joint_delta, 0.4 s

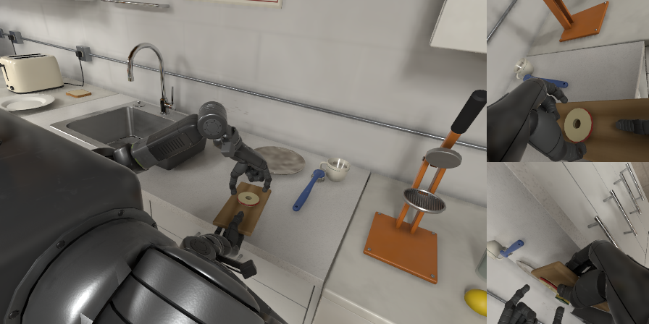R joints 29 28 -76 123 -27 -80 -113, 423 -43 71, 96 21 21, 22 -4 -97, 8, tips 15 35 124, 21 59 126, 4 58 125, -12 55 122, -28 55 110. L joints 53 12 -46 95 43 -85 10, 499 -23 113, -1 1 -100, -71 71 1, 48, tips 15 -4 123, 15 -90 125, 6 -43 74, -10 -40 66, -22 -39 60. Torso joints 380. Camera -62 -307 552, 76 42 -49, 52 -85 7

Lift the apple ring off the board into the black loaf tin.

R499500499501497501501492t502515495i500490497m500497499r500498499l500500500 L508486488446507495483501t500500500i500500500m500499500r500500501l500500500
